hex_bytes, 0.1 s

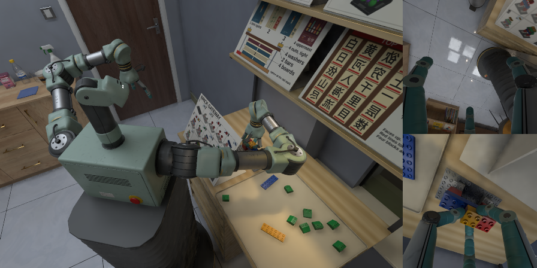R 202 843 764, -2 100 3, -44 -4 90, 27, tips 0 -18 144, 21 10 146, -20 10 146. L -392 607 938, 0 100 0, 98 0 -20, 142, tips 0 82 147, 71 -41 147, -71 -41 147. Base. Camera 944, -5 70 71, 100 8 0

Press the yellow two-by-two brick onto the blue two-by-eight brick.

7F87FD820800800800EA0800800800800800800800800800800800800800800800000800800800800800800800800800800800800
